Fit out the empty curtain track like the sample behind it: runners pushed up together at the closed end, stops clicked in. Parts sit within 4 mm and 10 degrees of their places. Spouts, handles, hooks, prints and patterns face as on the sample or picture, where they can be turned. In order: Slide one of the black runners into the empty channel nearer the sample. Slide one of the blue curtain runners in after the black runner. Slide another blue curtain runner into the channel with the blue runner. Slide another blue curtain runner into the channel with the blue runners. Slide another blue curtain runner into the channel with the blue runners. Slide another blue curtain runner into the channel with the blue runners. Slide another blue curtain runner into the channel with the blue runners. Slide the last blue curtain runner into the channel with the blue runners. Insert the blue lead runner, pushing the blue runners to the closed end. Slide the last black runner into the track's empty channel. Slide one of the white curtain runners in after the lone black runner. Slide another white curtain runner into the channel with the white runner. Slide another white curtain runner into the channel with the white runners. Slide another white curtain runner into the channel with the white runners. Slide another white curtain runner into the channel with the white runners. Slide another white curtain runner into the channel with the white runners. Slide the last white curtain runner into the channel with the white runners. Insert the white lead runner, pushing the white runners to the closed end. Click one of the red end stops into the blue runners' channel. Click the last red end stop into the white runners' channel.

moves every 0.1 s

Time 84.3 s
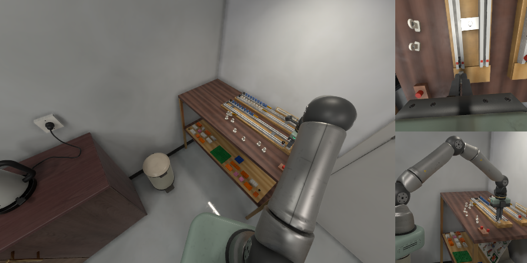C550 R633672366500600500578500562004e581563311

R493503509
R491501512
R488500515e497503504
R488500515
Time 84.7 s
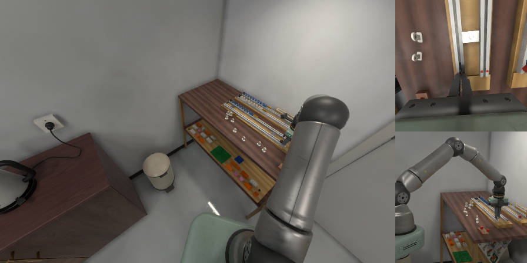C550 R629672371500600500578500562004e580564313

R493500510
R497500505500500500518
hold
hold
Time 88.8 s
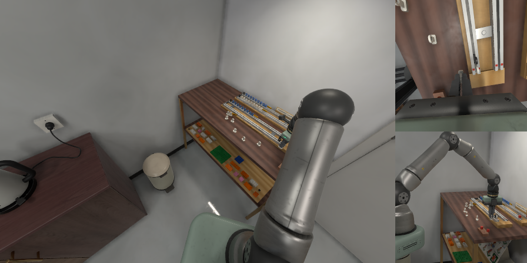C550 R624669364500600500583500556004e574557309

R543496500500489500500
R528507500500494500500
R512515500
R503511501
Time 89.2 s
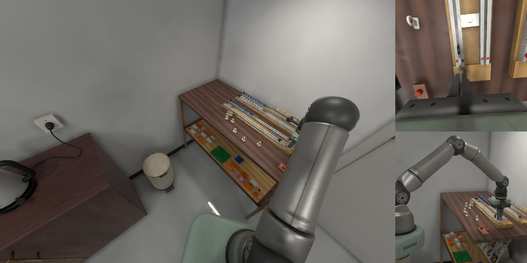C550 R634673364500600500578500562004e582562310

hold
hold
hold
R498502502500499500500
R496504505
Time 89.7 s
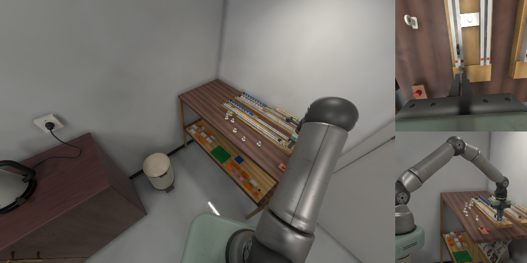C550 R634673364500600500578500563004e582563311

R493503509
R491501512
R488501514
R488501515
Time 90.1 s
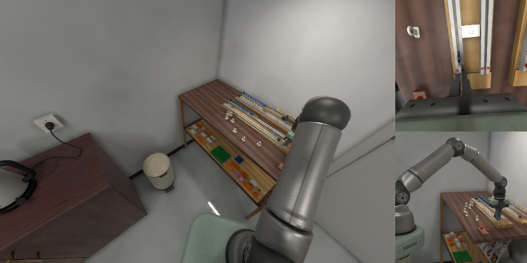C550 R630674369500600500578500563004e580565313

R492500510
R497500504500500500518
R499500502
hold
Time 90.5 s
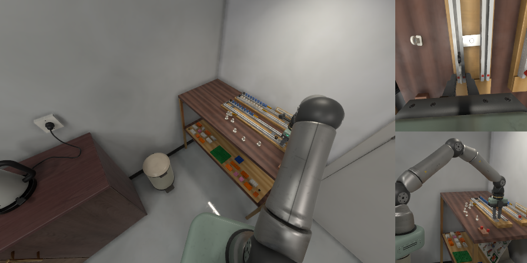C550 R628674372500600500578500563022e579566314

hold
hold
hold
R500489500500501500500
R498478500500502500500e498488492
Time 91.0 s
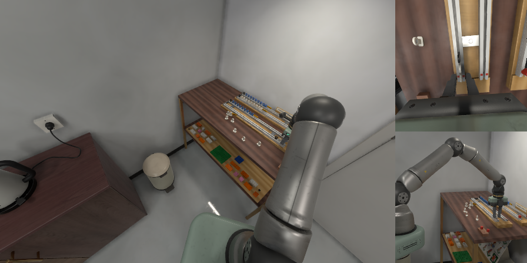C550 R628670372500600500578500562022e579565314

R488471501500503500500
R477474502500504500500
R462490504500504500500
R453508504500504500500
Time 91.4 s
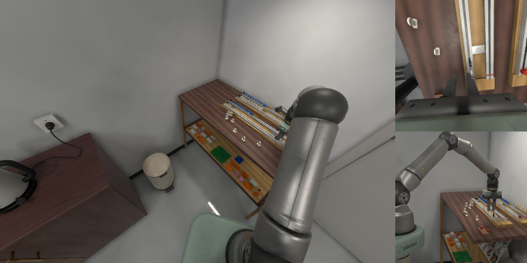C550 R615663373500600500582500558022e572557311

R449516505500504500500
R451516504500504500500
R464516503500504500500
R477515502
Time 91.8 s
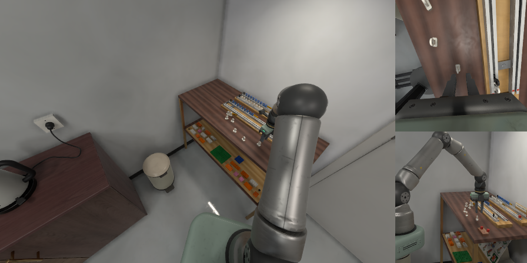C550 R597671375500600500585500553022e561555313

R489509501
hold
hold
hold
R501513500500499500500
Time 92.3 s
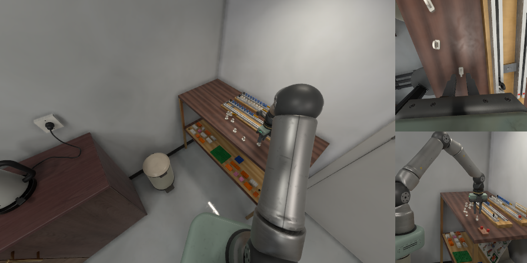C550 R595672375500600500585500553022e560556314

R501525500500497500500
R500520500
R500508500
hold
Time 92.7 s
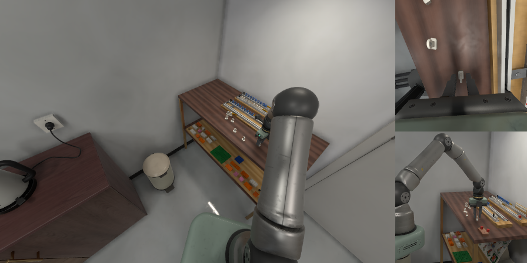C550 R595679375500600500584500555022e561560316

hold
R500500500500500500478
hold
hold
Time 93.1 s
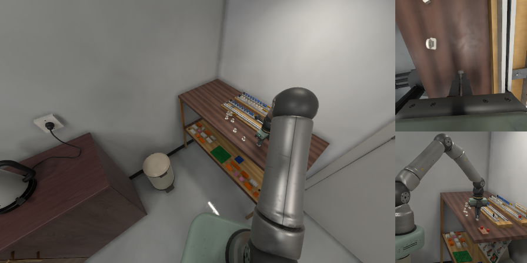C550 R595680375500600500584500555004e561560316

hold
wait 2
R500490500
R502479499500499500500
R516474495500498500500
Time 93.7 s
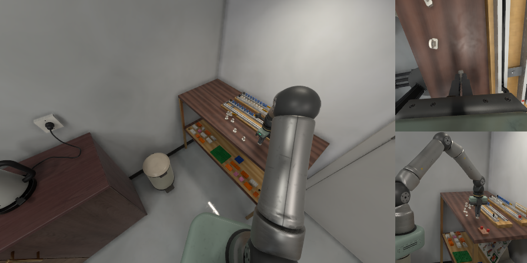C550 R596675375500600500583500555004e561558315

R532476491499497500500
R543483488499497501500
R548490486500497501500
R550494485500497500500
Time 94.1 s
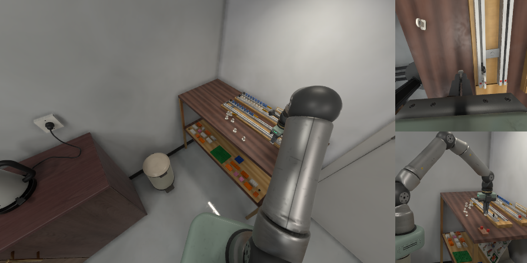C550 R613667370499600500581501559004e570556311

R549496486500497499500
R544502488
R537509490500498500500
R522515494
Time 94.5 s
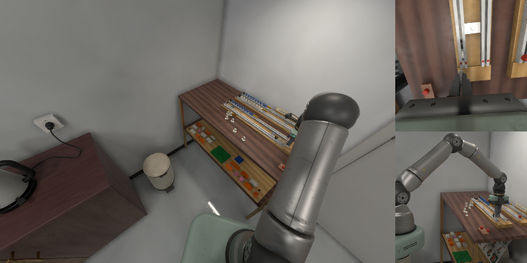C550 R632668365500600500578500562004e580560309

R507517498e511509501
R501511500e506504500
Re501501500
R499501500
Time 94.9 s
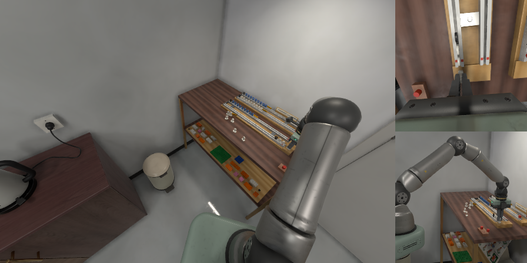C550 R634673364500600500578500562004e583563310

R499500500
R500500500
R498502502
R496504505
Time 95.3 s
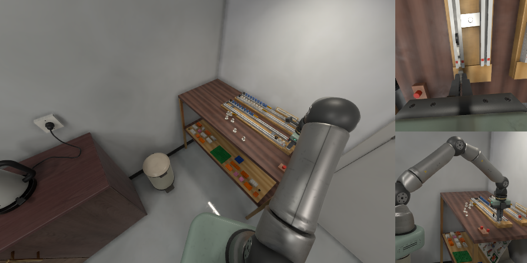C550 R634674365500600500578500562004e583563310

R493503509
R491501512
R488501515
R488501515
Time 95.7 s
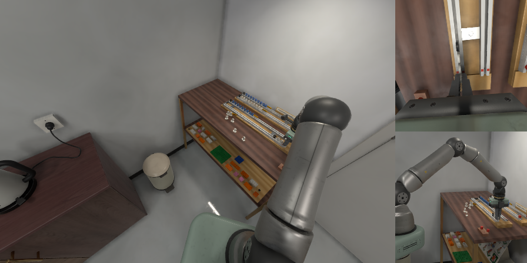C550 R629674370500600500578500562004e581565313

R492500510
R497500505500500500518
hold
R500500500
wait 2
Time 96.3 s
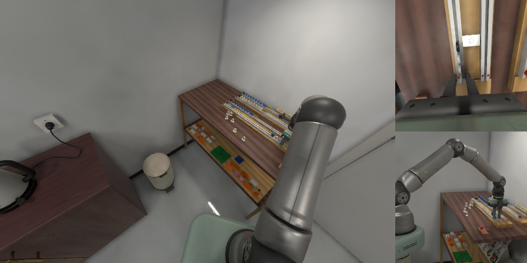C550 R628674372500600500578500562022e580565314

hold
R500490500
R498479500501502500500
R488473503501505500500
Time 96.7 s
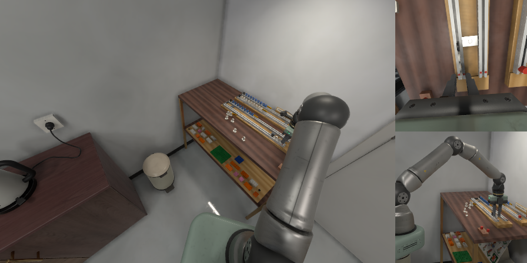C550 R627668372500600500580500560022e579563312

R475474506500507500500
R462487509499507500500
R454501511499507500500
R450508512500506500500
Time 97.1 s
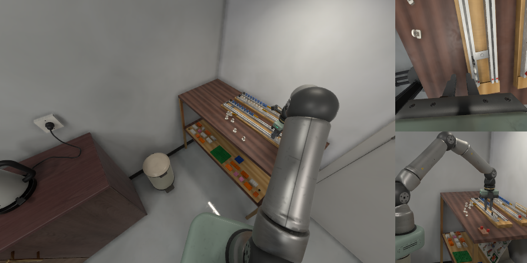C550 R609664376500600500586500551022e568557312

R449509512500506500500
R450509512500507500500
R450509513500507500500
R450508511500506500500
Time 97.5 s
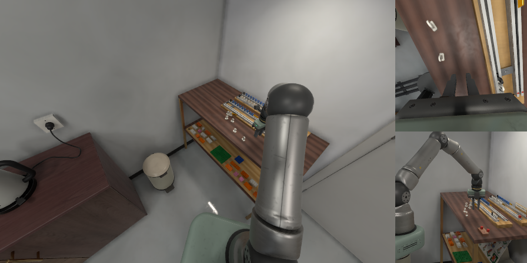C550 R587668381500600500591500543022e556557315

R453509511500506500500
R464510509500505501500
R477510506500504501500
R490506502
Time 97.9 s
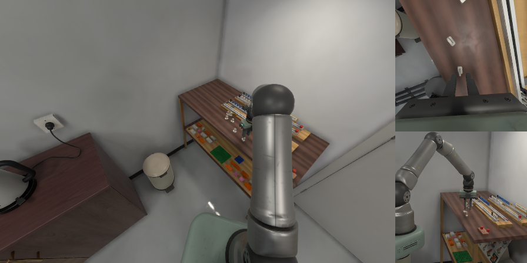C550 R573672384500600500593500536022e547558317

R497502501
hold
hold
R500513499500499500500
R500525499500498500500
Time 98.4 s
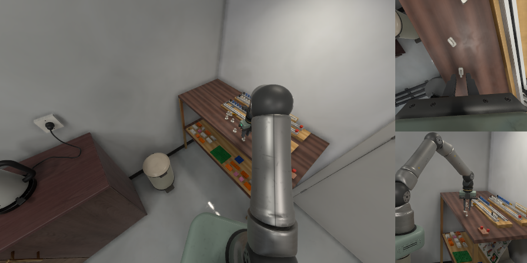C550 R573674385500600500593500537022e547560318

R500521500
R500508500
hold
hold
